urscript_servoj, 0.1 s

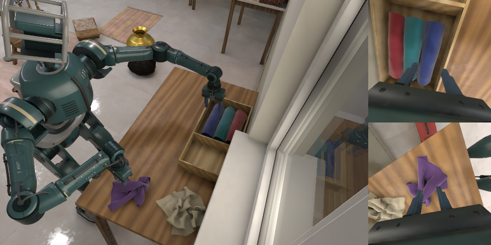R joints 79 47 -82 117 83 -93 -5, 398 -170 127, 0 0 -100, -96 27 0, 34. L joints 87 43 -88 54 86 -82 100, 612 395 137, 12 1 -99, -99 1 -12, 61. Torso joints 369. Base. Camera 780 -563 1102, -21 62 -76, 92 39 6
servoj([1.3714, 0.8199, -1.4334, 2.0356, 1.4472, -1.6269, -0.0955]) # right
rq_move(176) # right
servoj([1.5131, 0.7575, -1.5312, 0.9399, 1.5064, -1.4291, 1.7416]) # left
rq_move(113) # left
set_torso([0.369])
set_base([0.000, 0.000, 0.0000])

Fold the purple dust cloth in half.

servoj([1.3427, 0.7934, -1.4420, 2.0489, 1.4158, -1.6164, 0.0822]) # right
